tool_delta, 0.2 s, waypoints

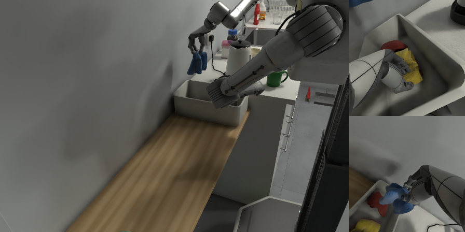R 88 486 1353, 0 100 0, -91 0 41, 8, tips 16 37 135, 25 61 135, 7 61 135, -11 55 132. L 256 769 1268, 17 98 7, 88 -11 -46, 30, tips 15 -28 134, 25 -73 135, 7 -74 135, -11 -74 130. Camera 818, -3 54 84, 100 6 0

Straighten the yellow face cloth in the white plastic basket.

R500500500500500500493t503523492i498488495m500493497r500499500 L501499496498500500501t500500500i500499500m500501500r500498500
